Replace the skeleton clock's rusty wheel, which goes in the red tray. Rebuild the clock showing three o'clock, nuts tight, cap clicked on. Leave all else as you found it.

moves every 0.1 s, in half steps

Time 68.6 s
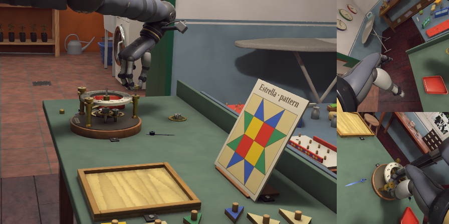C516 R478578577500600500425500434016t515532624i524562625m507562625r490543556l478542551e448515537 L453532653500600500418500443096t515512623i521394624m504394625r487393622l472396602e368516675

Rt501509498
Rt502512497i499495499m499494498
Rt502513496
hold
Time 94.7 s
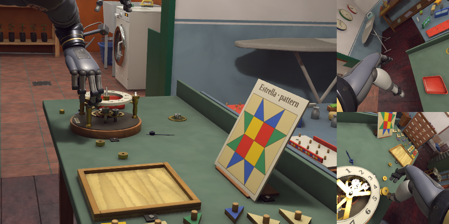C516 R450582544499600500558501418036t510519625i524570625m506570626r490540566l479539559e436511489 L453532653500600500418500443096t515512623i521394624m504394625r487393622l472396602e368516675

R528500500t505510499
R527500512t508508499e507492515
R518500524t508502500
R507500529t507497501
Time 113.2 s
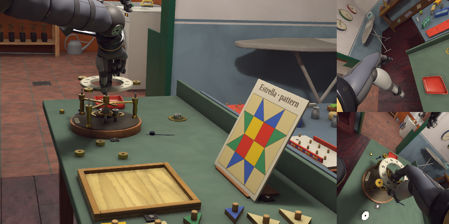C516 R459576555499600508495492600019t516530624i523564625m506564626r490543556l478542551e416512467 L453532653500600500418500443096t515512623i521394624m504394625r487393622l472396602e368516675

R495486490498524502500
R490488477498546504500
R489494467496566504500
R489498467496566502500
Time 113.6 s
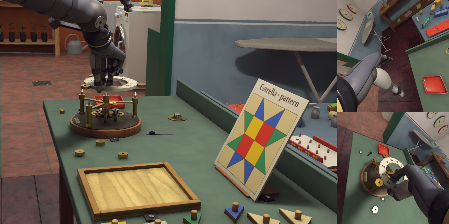C516 R457574550500600505533496594019t516530624i523564625m506564626r490543556l478542551e410502463 L453532653500600500418500443096t515512623i521394624m504394625r487393622l472396602e368516675

R488502473498558502500
R490504475500554502500e474466494
R490506475498554502500e477484492
R490508473498556502500t502525490i498486495e481496492
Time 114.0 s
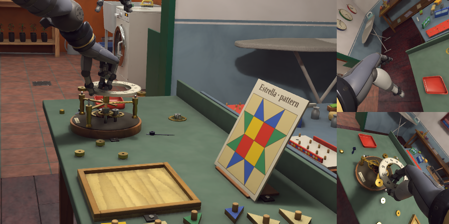C516 R455575544500600503567498574019t516530624i523564625m506564626r490543556l478542551e404494461 L453532653500600500418500443096t515512623i521394624m504394625r487393622l472396602e368516675

R492510473498556502500
R493514471498562502500
R489522465496574500500
R487528461496584498500
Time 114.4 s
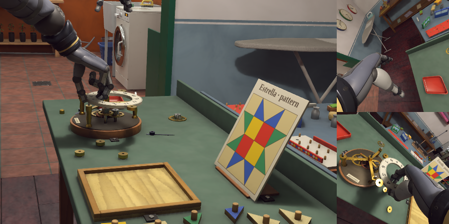C516 R452579537501600501595499532019t516530624i523564625m506564626r490543556l478542551e402496460 L453532653500600500418500443096t515512623i521394624m504394625r487393622l472396602e368516675

R488536459496590498500
R488550457496590498500
R488568459496584498500
R489578467496570500500
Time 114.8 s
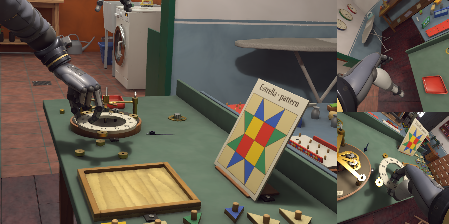C516 R450591528502600498595497469019t516530624i523564625m506564626r490543556l478542551e411507463 L453532653500600500418500443096t515512623i521394624m504394625r487393622l472396602e368516675

R494574479498542500500
R497562492498516500500t501525491
R496542498
R498522500
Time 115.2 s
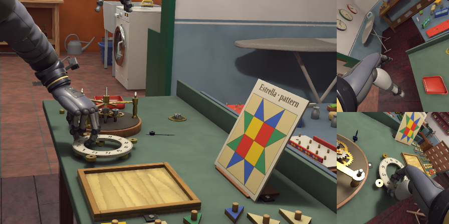C516 R449603526502600497590497457019t515530624i523564625m506564626r490543556l478542551e416516468 L453532653500600500418500443096t515512623i521394624m504394625r487393622l472396602e368516675

R500508500
R500502500500502500500
hold
hold
R500500500t501517495i500491497m500490496
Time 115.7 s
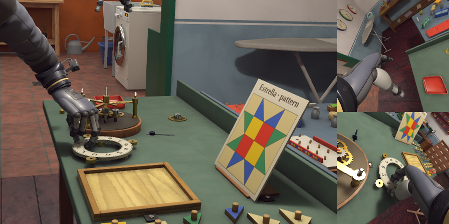C516 R449604526502600497590497457019t515530624i523564625m506564626r490543556l478542551e417517468 L453532653500600500418500443096t515512623i521394624m504394625r487393622l472396602e368516675

Rt500504499i500498499m500498499
Rt500499500i500501500m500501500
R500496500t500498500i499503500m500503500
R500486500t500497500i499504500m500503500
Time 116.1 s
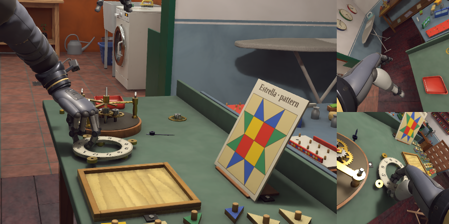C516 R449603526502600497590497457023t514527624i523565625m506566626r490543556l478542551e417517468 L453532653500600500418500443096t515512623i521394624m504394625r487393622l472396602e368516675

R500470502t500495500i500505500m500506500r500500501l500500501
R501446512t500494500i501506500m500507500r500500503l500498504
R504428526r500499504l500499503
R508424547500498500500r500498507l500499504
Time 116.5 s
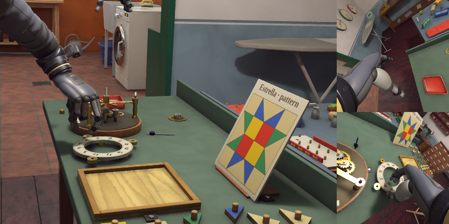C516 R450593529502600497590497457036t514522624i523572625m506573626r490542559l478541554e416514467 L453532653500600500418500443096t515512623i521394624m504394625r487393622l472396602e368516675

R512430565500492500500i500501500
R515444576500466502500r499500503l501498504
R515454578500436504500r500500502
R512464569500418502500r500500502l501499503
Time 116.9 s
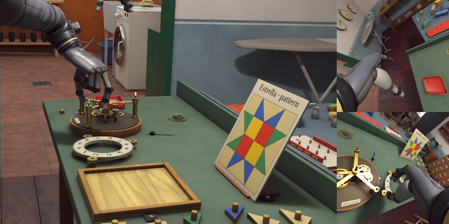C516 R453580544501600497598499481037t514521624i523572625m506574626r490541564l478539557e420517471 L453532653500600500418500443096t515512623i521394624m504394625r487393622l472396602e368516675

R511474559500410502500
R510480549500406502500
R510486545502406502500l500500501
R508488541502412502500
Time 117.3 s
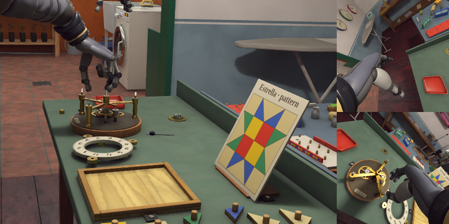C516 R455575556501600497588501548037t514521624i523573625m506574626r490541566l479539559e416512467 L453532653500600500418500443096t515512623i521394624m504394625r487393622l472396602e368516675

R509490537502416502500
R507494535502418502500
R507496533504422502500
R507496531504422500500
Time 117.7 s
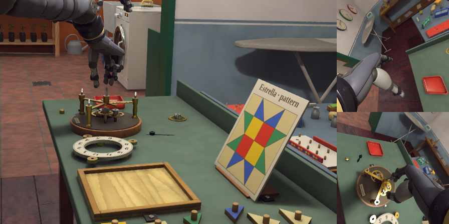C516 R456573564500600498544502590037t514521624i523573625m506574626r490541566l479539560e418513469 L453532653500600500418500443096t515512623i521394624m504394625r487393622l472396602e368516675

R507498531502420500500e537524533
R506506529502424500500e540528542
R504514522502442500500
R501526512500462500500
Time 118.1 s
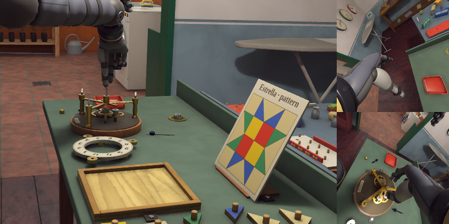C516 R458575570500600500493500600037t514521624i523573625m506574626r490541566l479539560e425519476 L453532653500600500418500443096t515512623i521394624m504394625r487393622l472396602e368516675

R500528504500482500500
R498526500
R500516500
hold
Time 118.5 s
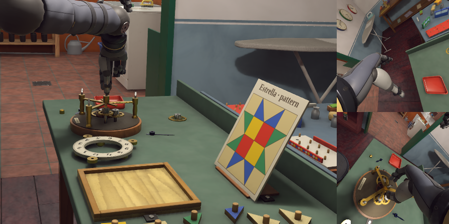C516 R458580570500600500485500599037t514521624i523573625m506574626r490541566l479539560e427522478 L453532653500600500418500443096t515512623i521394624m504394625r487393622l472396602e368516675

R500500500
hold
hold
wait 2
R500514498t501504500i500496500m500494499
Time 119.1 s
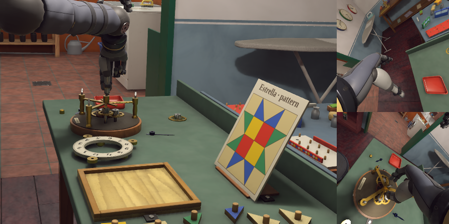C516 R458580570500600500485500599037t514521624i523573625m506574626r490541566l479539560e427522478 L453532653500600500418500443096t515512623i521394624m504394625r487393622l472396602e368516675

R498528498
R498530500i500496500
R500522500t500503500i500497500m500497500
R500512500t500503500
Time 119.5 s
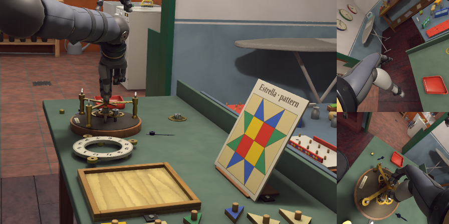C516 R458585570500600500485500599028t515525624i523568625m506568625r490541566l479539560e427523479 L453532653500600500418500443096t515512623i521394624m504394625r487393622l472396602e368516675

Rt500502500i500499500m500499500
Rt501511498i500495499m500495498r500500498l500500498
Rt500502500i500499500m500499500r500500501l501500500
Ri500498501m500498501r500500501
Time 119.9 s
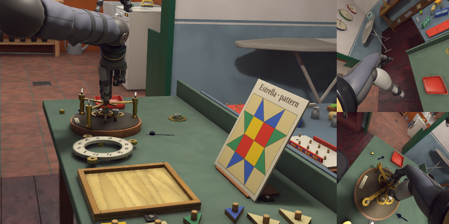C516 R458586570500600500485500599017t516532623i523564625m506564624r490540565l479539559e427523479 L453532653500600500418500443096t515512623i521394624m504394625r487393622l472396602e368516675

Rt499500501i500497500m500498501l500500501
Ri500496500m500496500
Rt500503501i500494500m500495500
Rt500504500m500496500
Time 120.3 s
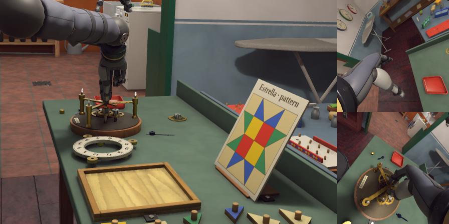C516 R458586570500600500485500599015t515531624i523561625m506561625r490541566l478539560e427523479 L453532653500600500418500443096t515512623i521394624m504394625r487393622l472396602e368516675

Rt500504500i500495500m500495500
Rt500505500i500494500m501500500
Rt500503499i500498499m500498499
Rt501510497i499495498m500495498r500500498l501500498
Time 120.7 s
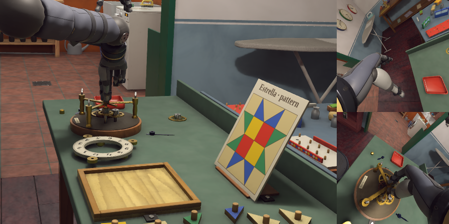C516 R458586570500600500485500599011t515533625i524558626m507560626r490541566l478539560e427523479 L453532653500600500418500443096t515512623i521394624m504394625r487393622l472396602e368516675

Rt502516494i498493496m499492496r500500497
R500498500t501513496i499494498m499494497l501500497
R500490500t501513496i499493498m499493497r500500497
R500476500r500500497l501500497
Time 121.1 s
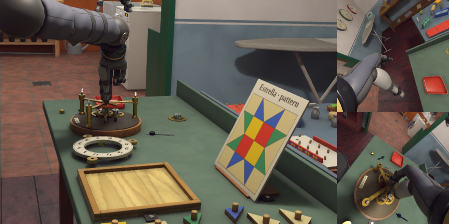C516 R458585570500600500485500599008t516535624i524558626m506558625r490540563l479539557e427523479 L453532653500600500418500443096t515512623i521394624m504394625r487393622l472396602e368516675

R500458500r500500497
R500444500i498492497r500500497l500500498
R498450500r500500497l500500498
R498462500t500514496i498491497l500500498
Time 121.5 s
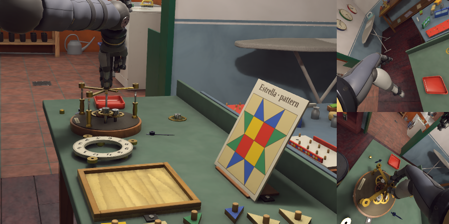C516 R458575570500600500485500599008t515535624i524557625m505558625r490540560l479539554e426521478 L453532653500600500418500443096t515512623i521394624m504394625r487393622l472396602e368516675

R498480500t501516495m500493497r500501497l500501498
Rt502517494i498491497m500492497
Rt503518493i498491496l500501499
Rr499501499l500501499
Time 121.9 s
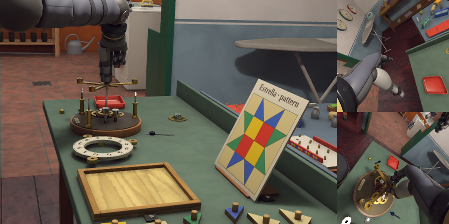C516 R458573570500600500485500599007t514536624i524557626m506558625r491541557l479540552e426520477 L453532653500600500418500443096t515512623i521394624m504394625r487393622l472396602e368516675

R500500502i498490496m500491496
hold
Rr500502499l500501499
hold
hold
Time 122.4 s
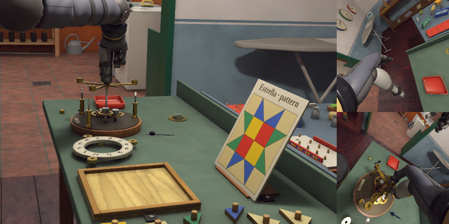C516 R458573570500600500485500599007t515536624i524557625m506558625r490543556l478542551e426520478 L453532653500600500418500443096t515512623i521394624m504394625r487393622l472396602e368516675

R505488507500508500500
R512480519500520500500
R528490545500544498500
R544510568500568498500
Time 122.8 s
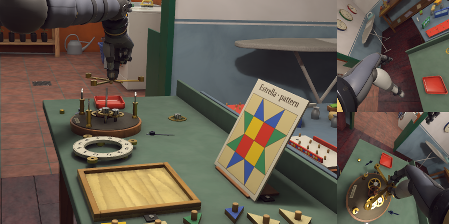C516 R462571577500600500509500600007t515536624i524557625m506558625r490543556l478542550e428521480 L453532652500600500418500443096t515512623i521394624m504394625r487393622l472396602e368516675

R551526579502580498500
R553540581504582496500
R551552579504580496500
R548562574502578496500
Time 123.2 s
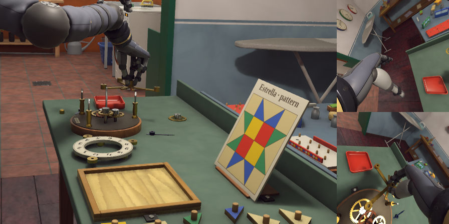C516 R474581594501600501564498577007t515536624i524557625m506558625r490543556l478542550e436530494 L453532653500600500418500443096t515512623i521394624m504394625r487393622l472396602e368516675

R542572568502570496500e524558594
R537580557502560496500e514556592
R525582538502542498500
R512574519500522498500
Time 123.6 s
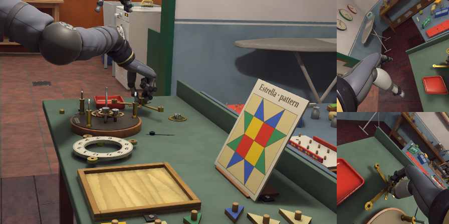C516 R481597605503600502588496548007t515536624i524557625m506558625r490543556l478542550e439542512 L453532653500600500418500443096t515512623i521394624m504394625r487393622l472396602e368516675

R504554504500510498500
R500532500
R500516498t504516494
hold
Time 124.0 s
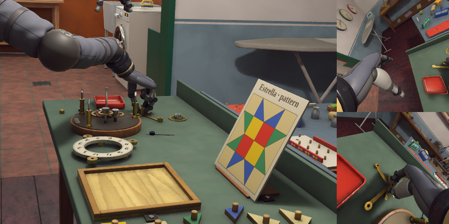C516 R481604605504600502589496545007t515536624i524557625m506558625r490543556l478542550e438546514 L453532653500600500418500443096t515512623i521394624m504394625r487393622l472396602e368516675

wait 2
R500500500t501510497i498494498m500495498
Rt500501500i500499500m500499500
Rt500499500i500501500m500501500
R498498500t500498500i500503500m500503500
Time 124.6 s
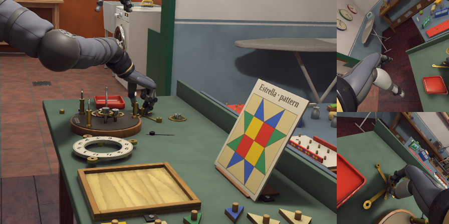C516 R481604605504600502589496545010t515534624i524558626m506558626r490543556l478542550e438546514 L453532653500600500418500443096t515512623i521394624m504394625r487393622l472396602e368516675

R498486500t500497500i500504500m500504500
R498470498500498500500t500493500i500508500m500508500r500499502l500499501
R493454485498484500500t500493500i500508500m500508500r500498504l500499503
R485446471498466500500r500496505l501498506
